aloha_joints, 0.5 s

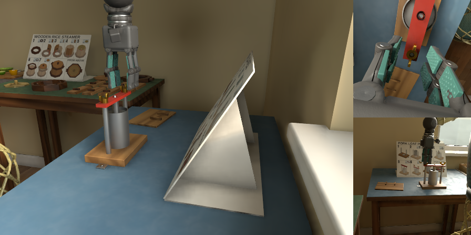R joints 104 19 67 118 -86 -68 20, 555 86 186, 0 0 -100, -97 24 0, 44. Torso joints 696. Base. Camera 739 -647 329, -5 95 -32, 100 5 0
[1.820, 0.336, 1.176, 2.061, -1.501, -1.190, 0.340, 0.39, 0.696, 0.000, 0.000, 0.000]

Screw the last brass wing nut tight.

[1.873, 0.378, 1.218, 2.133, -1.526, -1.195, 0.386, 0.56, 0.695, 0.000, 0.000, 0.000]
